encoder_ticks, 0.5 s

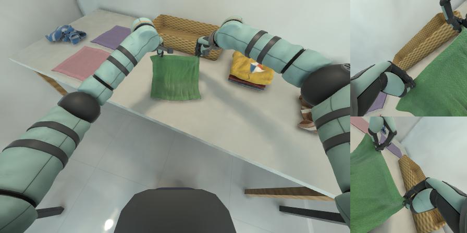R joints 91 44 -68 64 83 -49 33, 750 -113 103, 18 8 -98, 89 42 20, 0, tips 12 40 102, 18 48 106, 4 39 101. L joints 79 22 -33 63 46 -80 58, 751 66 104, 21 -2 -98, -97 10 -21, 0, tips 11 -43 100, 17 -40 103, 2 -47 105. Torso joints 153. Base. Head 0 45. Camera 202 -1 467, 51 0 -86, 0 -100 0
3085,2546,1272,2773,2994,1492,2426,0,12,40,102,18,48,106,4,39,101,2952,2300,1673,2765,2573,1143,2712,0,11,-43,100,17,-40,103,2,-47,105,153,0,0,2048,2047,2556

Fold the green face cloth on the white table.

3081,2525,1275,2732,2998,1507,2393,0,17,63,88,16,25,94,4,36,100,2960,2291,1668,2724,2564,1178,2692,0,17,-62,88,16,-26,94,4,-36,99,153,0,0,2048,2049,2556
